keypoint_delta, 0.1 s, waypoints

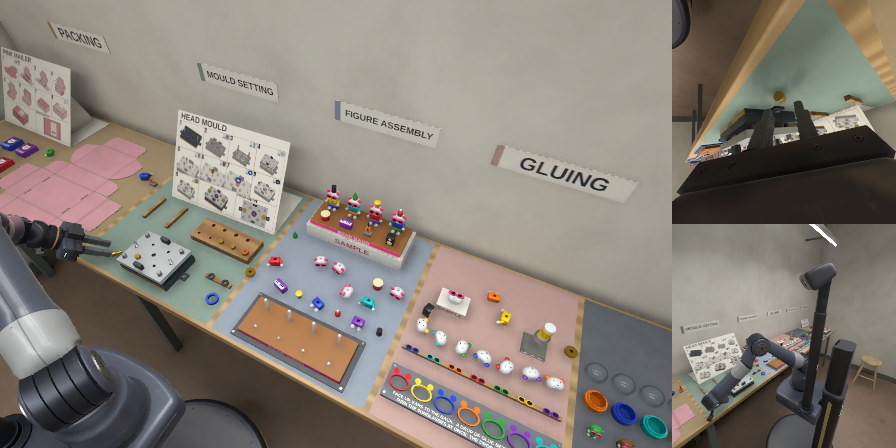R -685 897 716, 64 71 30, -43 0 90, 31. Base. Camera 1736, 0 74 67, 100 0 0

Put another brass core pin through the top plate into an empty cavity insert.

R501499499499502501498501501 B500500500
